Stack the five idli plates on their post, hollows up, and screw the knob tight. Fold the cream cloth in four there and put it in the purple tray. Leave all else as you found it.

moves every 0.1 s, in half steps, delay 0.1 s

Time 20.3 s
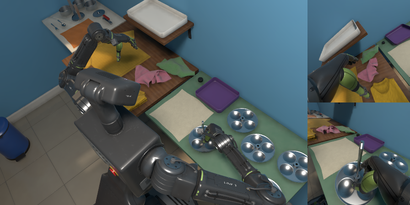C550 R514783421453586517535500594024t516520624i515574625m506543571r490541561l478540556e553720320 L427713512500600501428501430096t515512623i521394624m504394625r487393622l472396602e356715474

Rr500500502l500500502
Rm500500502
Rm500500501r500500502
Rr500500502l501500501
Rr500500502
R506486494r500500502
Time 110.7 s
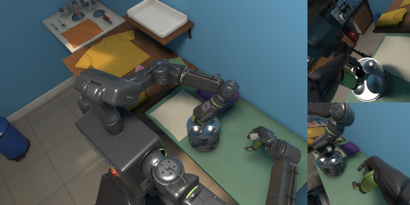C550 R555737383453586518536500593023t515520624i515574626m506543574r490540566l479539559e539694283 L514748421500600500598500519023t515473624i524434625m506435625r490457555l478458551e473697453

Lt500494499i500503499m500503499
L498498501500492500500t500501500i500499500m500499500e500488500
L498498501500478500500t500503500i500497500m500497500e497492507
Re500498500 L498498501501444497500t500505500i500495500m500496500
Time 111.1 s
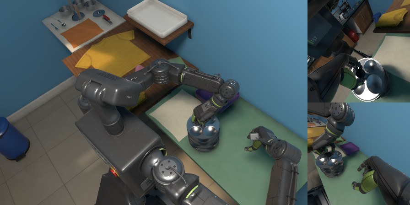C550 R555737383453586518536500593023t515520624i515574626m506543574r490540566l479539559e539695282 L514748421499600500597500524027t515474624i524432625m507432626r490457555l478458551e473695454

L496498500501408497500t500508500i499492500m500492499r500502504l500502504
L495498503499390498500t500506500i499494500l500501503
L494502502500388500500i500497500m500496500r500502507l501502506
L494496499500386500500t500501500r500500504l501500503
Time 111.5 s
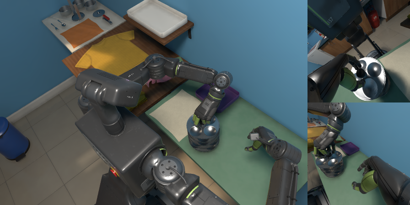C550 R555737383453586518536500593023t515520624i515574626m506543574r490540566l479539559e539694283 L514748422500600501560499580041t515481624i523425625m507425625r490459559l478460554e462698468

L493498497499386498500i500501500m500501500r500500503l500500503e423496572
L493498497501388497500r500500502l500500502
L494498499501392497500r500500502
L496496498499406498500r500500502e446454534
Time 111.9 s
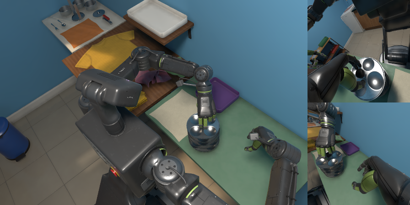C550 R555737383453586518536500593023t515520624i515574626m506543574r490540566l479539559e539695282 L514748421499600502480498598041t515482624i524425625m507425625r490459563l478460558e445695482

L496498498499422498500r500500502l500500501
L497498499499428498500e475438509
L496500500499432498500r500501501
L496496500501436497500l501500501e496454493
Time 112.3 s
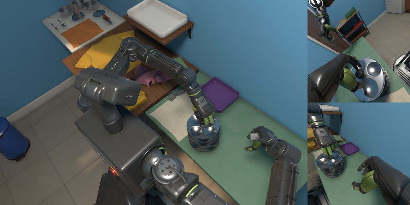C550 R555737383453586518536500593023t515520624i515574626m506543574r490540566l479539559e539694282 L514748421499600500429499570041t515482624i523425625m507425625r490459566l478460559e439682484

L494498499502438499500e502496499
L496500498500434500500e506548506
L500498500499420498500e519574497
L501496502502406499500e542556481
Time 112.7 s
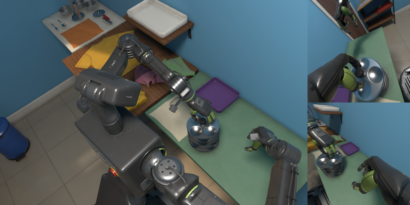C550 R555737383453586518536500593023t515520624i515574626m506543574r490540566l479539559e539694282 L513748421499600500404499528041t515482624i523425625m507425625r490460566l479460560e440689484

L499496498502396499500
L501494497503390498500
L499498498502388499500e588494430
L500498500503386501500e586482422
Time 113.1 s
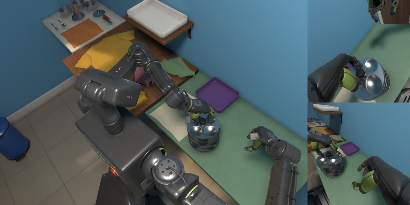C550 R555737383453586518536500593023t515520624i515574626m506543574r490540566l479539559e539694282 L513748421500600499412499452041t515482624i523425625m507425625r490460566l479460560e456692474

L499498503503386501500e578484418
Re500498500 L498498501503388501500e564504422
Re500502500 L496496500503388501500e553496427
L494500499502390503500e545476429
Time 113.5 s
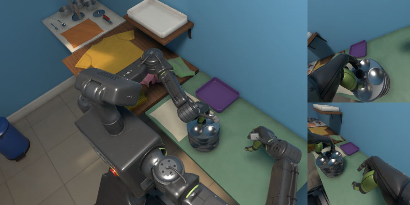C550 R555737383453586518536500593023t515520624i515574626m506543574r490540566l479539559e539694283 L514748421501600499478499402041t515482624i523425625m507425625r490460566l479460560e470691458

L497496499503424501500e527472452
L497496499502470499500
hold
hold
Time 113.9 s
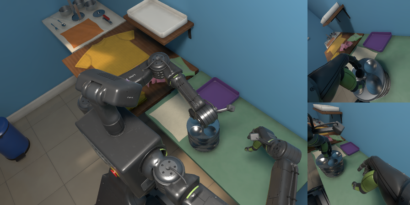C550 R555737383453586518536500593023t515520624i515574626m506543574r490540566l479539559e539694283 L514748420500600501523500403041t515482624i523426625m507425625r490460566l479460560e473687453

hold
hold
L497498499t500491500i500509500m500509500
Lt500489500i500512500m500512500
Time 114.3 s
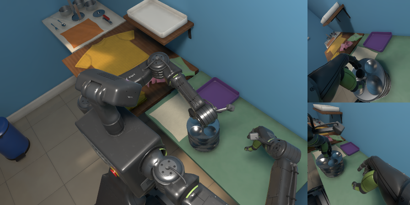C550 R555737383453586518536500593023t515520624i515574626m506543574r490540566l479539559e539694282 L514748421500600500523500403041t515481624i523426625m507425625r490460566l479460560e473687453

L495496503t500496500i500505500m500505500
Lt500497500i500503500m500499500
L496498500t501494499i500504499m499503499
L497500499t502484496i499509498m499509497r500500497l500500498
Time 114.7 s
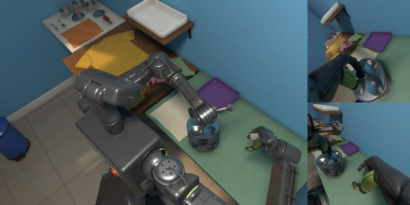C550 R555737383453586518536500593023t515520624i515574626m506543574r490540566l479539559e539694282 L514748421500600500522500403028t515475624i524434626m507431625r490460566l479460560e472687453

L497502499t502478494i498511497m499512496
L497504499t501483495i498509497m500508497r500500497l501500497
Lt501482495i499510497m500509497r500500497
Lt502479494i499512497m500510497r500500497l501500498
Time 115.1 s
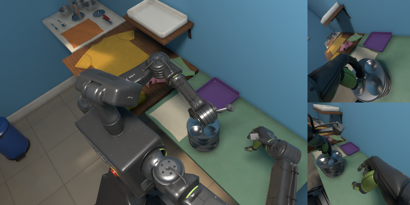C550 R555737383453586518536500593023t515520624i515574626m506543574r490540566l479539559e539694282 L514748421500600501523500403023t515473624i524435625m506434625r490460562l479460557e473687453

L496502500498514501500t502477492i498513496m500511496r500500497l500500498
L496504500498550501500t502475492m500512496r500500497l500500498
L496504500498582501500l500500498
L496502500498594501500r500499497l500499498
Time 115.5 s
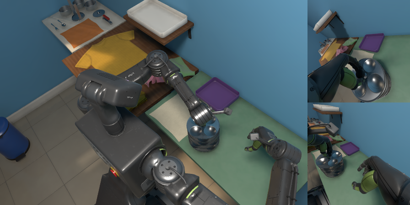C550 R555737383453586518536500593023t515520624i515574626m506543574r490540566l479539559e539694283 L514748421500600500489500401023t515473624i524436625m506435625r490460559l479460554e470685457

L494504502498596501500
L493504500498598501500
L493504500501598502500m500511496r499499499l500499498
L493504500501596502500
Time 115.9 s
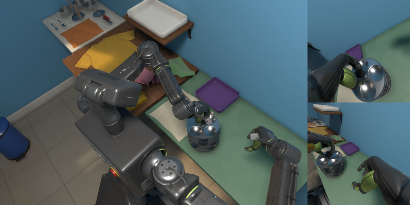C550 R555737383453586518536500593023t515520624i515574626m506543574r490540566l479539559e539694283 L514748421500600500426500433023t516473624i524436625m506435625r490459557l479459552e459681469

L493504500498596501500
L491504501497598502500t500475492r500498499
L491504501498598501500
L491504501498596501500
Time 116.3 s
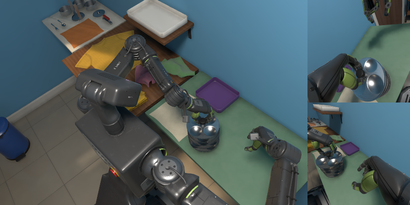C550 R555737383453586518536500593023t515520624i515574626m506543574r490540566l479539559e539694282 L514748421500600500400500498023t516473624i524435625m506434625r490457556l478458551e444682481

L491506501499596503500
L493504500493590504500
L493502500490582506500
L494502499493588504500
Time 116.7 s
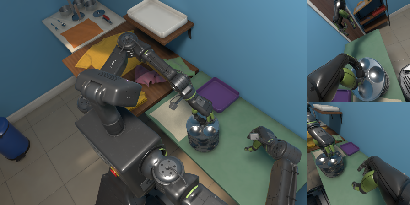C550 R555737383453586518536500593023t515520624i515574626m506543574r490540566l479539559e539694282 L513748421497600498420499560023t514472624i524435625m506434625r490457556l478458551e439682484

L497504502501604497500
L497504502501612494500
L497504502500606496500
L499504503497600499500
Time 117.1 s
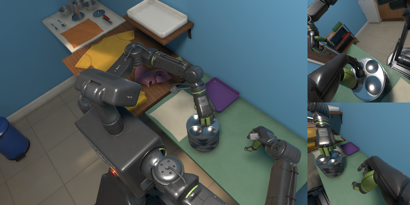C550 R555737383453586518536500593023t515520624i515574626m506543574r490540566l479539559e539694282 L513748421500600501484499599023t514473624i524435625m506434625r490457556l478458551e447696481

L499504503498598501500
L499504503500596500500
L499504503500596500500
L501502502501596502500
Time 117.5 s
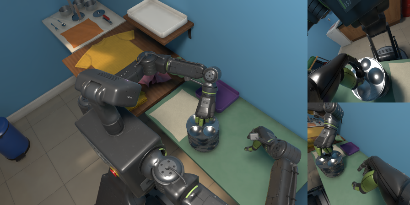C550 R555737383453586518536500593023t515520624i515574626m506543574r490540566l479539559e539694283 L513748421500600499554500584023t514472624i524435625m506434625r490457556l478458551e462700468

L501502502503596501500
L501504502502596499500
L501502502500592500500t503477492i498514495m500513495
L500502500501560502500
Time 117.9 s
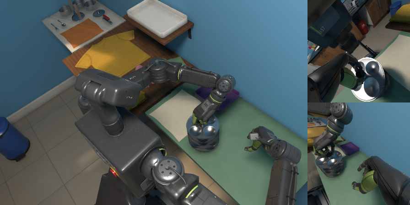C550 R555737383453586518536500593023t515520624i515574626m506543574r490540566l479539559e539694283 L513748421500600499596500530023t514472624i524435625m506434625r490457556l478458551e472699455

L500502500503524501500
hold
L499502503
L498498501500500500500t501482494i498512497m499511496
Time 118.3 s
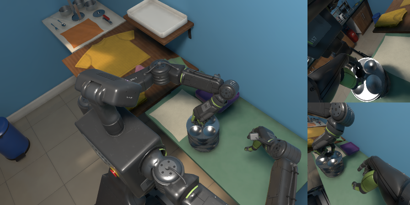C550 R555737383453586518536500593023t515520624i515574626m506543574r490540566l479539559e539694283 L513748421499600500598500519023t515472624i524435625m507434625r490457556l478458551e473697453

L498496501t500493498i499504499m500504499
Lt500501500i500499500m500499500
L499496503501494497500t500503500i500497500m501497500
L498496501501482497500t500505500i500496500m500496500e495496508
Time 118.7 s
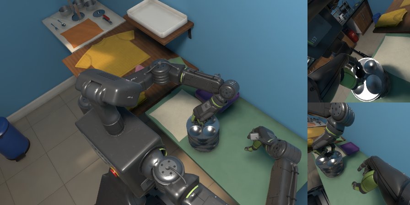C550 R555737383453586518536500593023t515520624i515574626m506543574r490540566l479539559e539694283 L514748421500600500598500521027t515474624i525432626m507431626r490457556l478458551e473697453

L497498502499446498500t500508500i499492499m500493499r500501502l500501501
L496500500500408500500i499492499m500493499r500502506l500502505e466508552
L494500502500392500500i499494500m500496500r500501504l500501504
L494498502501388497500t500501500i500499500m500500501r500501503l500501503
